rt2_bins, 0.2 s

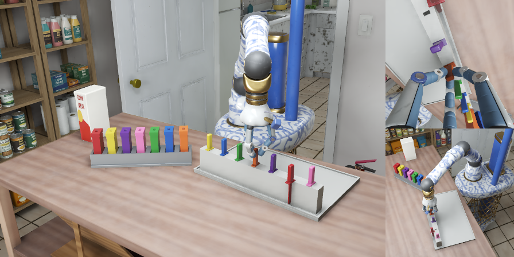R 522 290 1094, 0 0 -100, 54 -84 0, 11, tips 0 -14 147, 12 7 146, -10 6 147. Base. Camera 1478 784 1611, -74 -55 -38, -59 81 -4

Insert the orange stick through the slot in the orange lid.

0 128 128 128 128 128 128 255 128 128 128 128 128 128 128 127 128 128 128 128
